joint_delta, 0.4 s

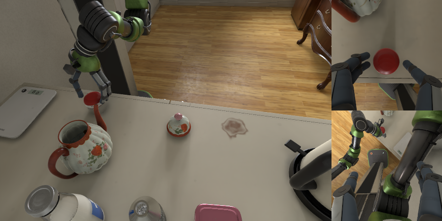R joints 22 85 137 -41 115 38, 257 -219 1400, 5 0 -100, 5 -100 0, 126, tips 0 -75 146, 12 74 147, -12 74 147. L joints -39 18 102 44 -104 92, 439 -178 922, 21 -24 -95, -75 -67 0, 73, tips 0 45 145, 12 -45 147, -12 -45 146. Torso joints 596. Camera 946 -169 1327, -58 30 -76, 52 85 -7

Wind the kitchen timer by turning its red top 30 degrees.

L500499495499505496486t500492500i500508500m500508500
